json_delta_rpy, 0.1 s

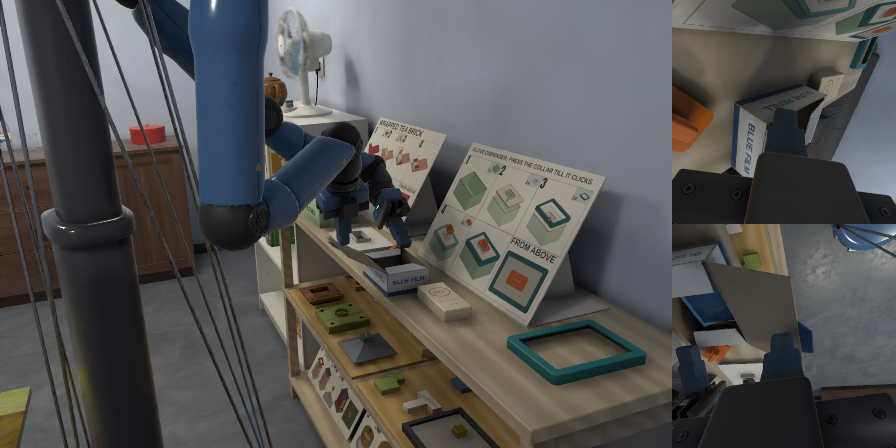R 354 -42 125, 18 29 -94, -96 26 -10, 0. L 538 -21 65, -20 -77 -61, -15 -59 79, 0. Base. Camera -301 -987 520, 53 79 -30, 82 -57 -4

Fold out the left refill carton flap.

{"right": {"position": {"x": 7.7, "y": -2.5, "z": 10.7}, "rotation": {"roll": 2.1, "pitch": -1.0, "yaw": 0.9}, "grip": 0.01}}
